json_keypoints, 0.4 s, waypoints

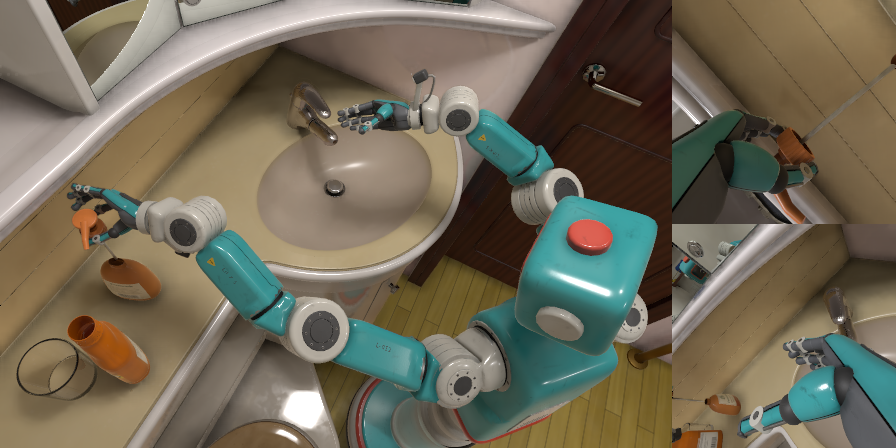R 439 187 1113, -15 98 -11, 88 8 -46, 63, tips 10 -8 81, 14 69 82, 3 70 83, -8 70 80, -19 69 68. L 365 590 1087, -13 95 -29, -99 -13 0, 32, tips 15 -13 83, 14 -46 84, 3 -65 82, -9 -76 78, -22 -75 63. Camera 6 412 1630, 44 -24 -87, -31 -94 10
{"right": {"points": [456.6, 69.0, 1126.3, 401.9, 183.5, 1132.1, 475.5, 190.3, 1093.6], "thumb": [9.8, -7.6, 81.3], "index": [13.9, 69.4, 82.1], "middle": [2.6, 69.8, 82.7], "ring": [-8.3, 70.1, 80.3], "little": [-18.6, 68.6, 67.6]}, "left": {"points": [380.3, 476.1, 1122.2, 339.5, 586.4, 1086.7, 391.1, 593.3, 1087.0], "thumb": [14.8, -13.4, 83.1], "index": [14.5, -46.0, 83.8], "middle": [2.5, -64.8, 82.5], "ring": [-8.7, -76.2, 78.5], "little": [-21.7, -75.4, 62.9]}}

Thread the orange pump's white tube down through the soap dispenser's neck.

{"right": {"points": [456.7, 69.2, 1126.2, 401.9, 183.7, 1132.0, 475.6, 190.5, 1093.5]}, "left": {"points": [381.4, 474.1, 1121.8, 348.1, 585.3, 1086.3, 384.7, 590.2, 1086.5], "thumb": [15.0, -22.0, 81.8], "index": [13.9, -37.6, 82.0], "middle": [2.5, -64.9, 82.5], "ring": [-8.6, -75.4, 77.9], "little": [-21.7, -75.5, 62.9]}}
